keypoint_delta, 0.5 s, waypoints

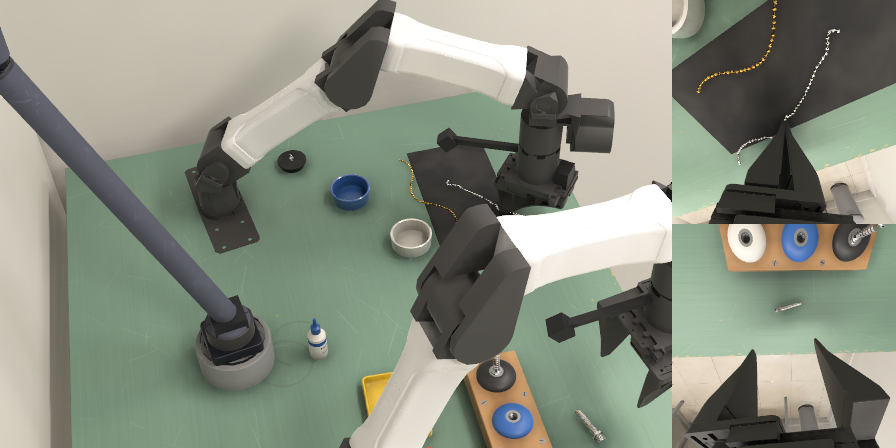R 249 1047 761, -2 100 3, -37 -3 93, 75. L 155 1151 1149, -2 100 2, 48 -1 88, 0. Camera 1166, -6 71 70, 100 8 0

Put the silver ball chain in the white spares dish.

R500500500 L451378498548494490548496490
